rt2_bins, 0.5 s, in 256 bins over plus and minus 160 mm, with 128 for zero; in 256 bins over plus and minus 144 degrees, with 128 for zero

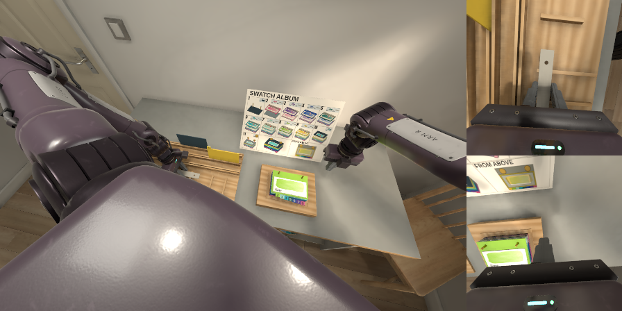R 595 -58 153, 1 0 -100, 45 -89 0, 0. L 237 451 29, 11 -24 -97, -89 -45 1, 26. Base. Head 39 58. Camera 109 46 753, 41 33 -85, 62 -78 0

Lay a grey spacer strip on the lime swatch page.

0 128 128 128 128 128 128 255 142 101 160 128 128 128 255 128 128 128 128 128
